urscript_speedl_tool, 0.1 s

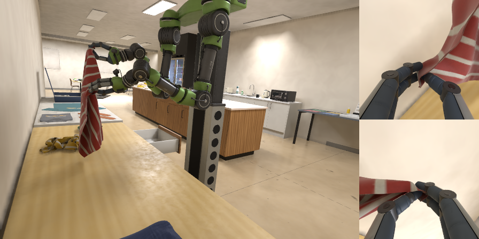R -466 -117 1079, -93 -26 -26, 20 -95 24, 0, tips 0 -2 144, 12 1 146, -12 2 147. L -382 80 886, -94 23 -23, -3 64 77, 0, tips 0 5 145, 12 -2 147, -12 -4 147. Base. Camera 1309, 2 21 98, 100 -7 0

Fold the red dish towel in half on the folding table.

speedl(in_tool([-0.028, -0.029, -0.015, 0.21, 0.17, -0.12]), a=5) # right
rq_move(255) # right
set_thumb([0.000, 0.000, 0.000]) # right
set_index([0.000, 0.000, 0.000]) # right
set_middle([0.000, 0.000, 0.000]) # right
speedl(in_tool([0.007, -0.084, -0.067, 0.18, -0.15, 0.51]), a=5) # left
rq_move(255) # left
set_thumb([0.000, 0.000, 0.000]) # left
set_index([0.000, 0.000, 0.000]) # left
set_middle([0.000, 0.000, 0.000]) # left
set_base([0.000, 0.000, 0.00])
